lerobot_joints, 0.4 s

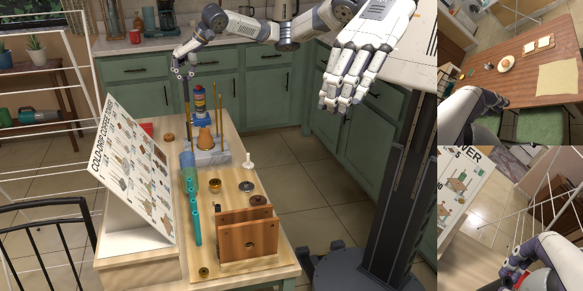R joints -31 56 50 110 45 -77 28, 383 -637 371, 2 -7 -100, 79 -61 5, 9, tips 15 34 123, 24 58 125, 6 58 124, -10 43 56, -22 42 50. L joints 99 29 -74 108 67 -98 74, 539 58 562, 0 0 -100, -100 0 0, 96, tips 15 12 123, 21 -106 124, 4 -106 125, -13 -107 122, -28 -104 102. Torso joints 869. Base. Camera 999 305 773, -53 -67 -52, -76 64 -5
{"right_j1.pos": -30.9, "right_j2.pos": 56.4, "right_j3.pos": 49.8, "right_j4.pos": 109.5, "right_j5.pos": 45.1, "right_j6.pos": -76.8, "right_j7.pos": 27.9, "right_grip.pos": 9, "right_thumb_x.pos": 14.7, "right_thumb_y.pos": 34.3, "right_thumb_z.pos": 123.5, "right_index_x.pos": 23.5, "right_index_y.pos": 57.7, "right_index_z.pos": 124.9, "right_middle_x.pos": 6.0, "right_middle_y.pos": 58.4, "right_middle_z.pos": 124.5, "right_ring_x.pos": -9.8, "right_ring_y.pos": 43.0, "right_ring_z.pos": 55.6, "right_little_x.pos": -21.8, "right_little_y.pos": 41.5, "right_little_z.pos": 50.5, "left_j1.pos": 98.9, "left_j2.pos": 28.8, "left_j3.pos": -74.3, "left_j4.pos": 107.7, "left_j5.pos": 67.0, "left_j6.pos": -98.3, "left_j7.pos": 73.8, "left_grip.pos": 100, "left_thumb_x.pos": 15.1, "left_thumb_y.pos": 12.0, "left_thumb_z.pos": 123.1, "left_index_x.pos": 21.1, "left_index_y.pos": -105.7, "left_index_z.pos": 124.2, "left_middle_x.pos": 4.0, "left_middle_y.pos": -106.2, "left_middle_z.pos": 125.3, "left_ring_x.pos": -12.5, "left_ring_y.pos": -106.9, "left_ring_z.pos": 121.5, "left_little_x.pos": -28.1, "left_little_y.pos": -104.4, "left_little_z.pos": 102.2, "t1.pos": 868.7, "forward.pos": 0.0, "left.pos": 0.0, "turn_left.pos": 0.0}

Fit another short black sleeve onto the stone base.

{"right_j1.pos": -32.5, "right_j2.pos": 55.6, "right_j3.pos": 52.6, "right_j4.pos": 105.9, "right_j5.pos": 55.3, "right_j6.pos": -71.6, "right_j7.pos": 10.0, "right_grip.pos": 0, "right_thumb_x.pos": 14.8, "right_thumb_y.pos": 52.5, "right_thumb_z.pos": 116.5, "right_index_x.pos": 21.0, "right_index_y.pos": 46.6, "right_index_z.pos": 120.8, "right_middle_x.pos": 6.0, "right_middle_y.pos": 48.1, "right_middle_z.pos": 119.4, "right_ring_x.pos": -10.0, "right_ring_y.pos": 42.8, "right_ring_z.pos": 55.7, "right_little_x.pos": -21.1, "right_little_y.pos": 40.7, "right_little_z.pos": 51.0, "left_j1.pos": 98.9, "left_j2.pos": 28.7, "left_j3.pos": -74.3, "left_j4.pos": 107.5, "left_j5.pos": 66.9, "left_j6.pos": -98.2, "left_j7.pos": 73.7, "left_grip.pos": 100, "left_thumb_x.pos": 15.1, "left_thumb_y.pos": 12.0, "left_thumb_z.pos": 123.1, "left_index_x.pos": 21.1, "left_index_y.pos": -105.7, "left_index_z.pos": 124.2, "left_middle_x.pos": 4.0, "left_middle_y.pos": -106.2, "left_middle_z.pos": 125.3, "left_ring_x.pos": -12.5, "left_ring_y.pos": -106.9, "left_ring_z.pos": 121.5, "left_little_x.pos": -28.1, "left_little_y.pos": -104.4, "left_little_z.pos": 102.2, "t1.pos": 868.6, "forward.pos": 0.0, "left.pos": 0.0, "turn_left.pos": 0.0}
